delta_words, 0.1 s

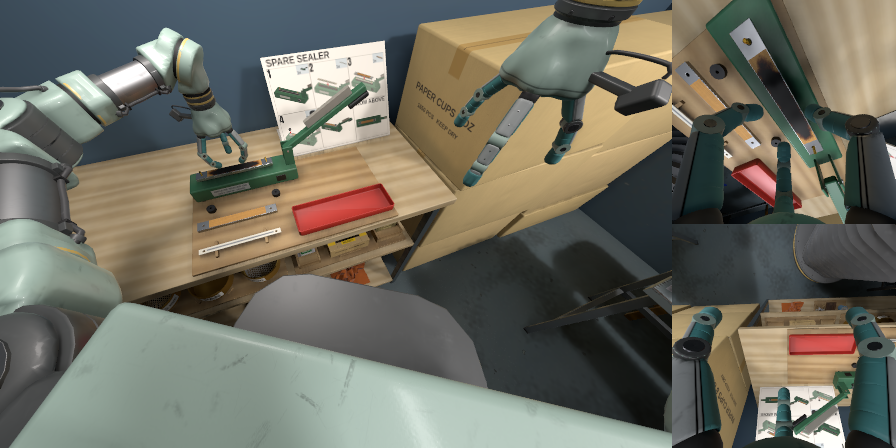R 239 215 284, 0 100 0, -98 0 21, 142, tips 0 -82 147, 71 41 147, -71 41 147. L -304 419 515, 0 100 0, -34 0 94, 55, tips 0 35 147, 30 -18 146, -31 -18 146. Base. Camera 544, 0 83 56, 100 0 0

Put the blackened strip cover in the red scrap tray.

R right 0 tipaway 0 L left 1 down 7 near 1t500500500i500500500m500500500 B500500500
